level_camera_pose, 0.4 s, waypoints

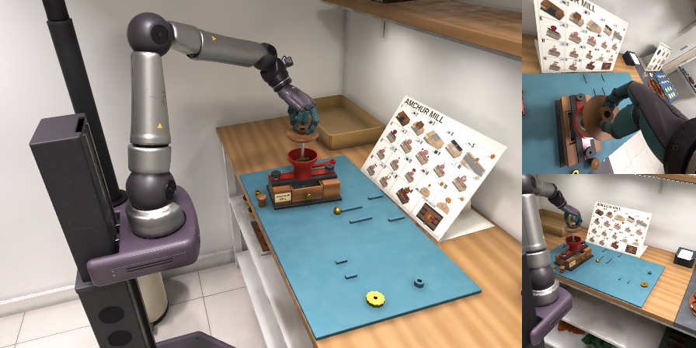R 99 499 1097, 0 100 0, 87 0 -50, 25, tips 14 25 124, 24 65 125, 7 66 126, -10 43 56, -22 42 51. Base. Camera 748, -3 51 86, 100 5 0
R525625524500600500587500450025t500500500i500500500m500500500r500500500l500500500 B500500500

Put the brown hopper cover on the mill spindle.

R525626524500600501587500450010t501515496i499494498m500492497l501500500
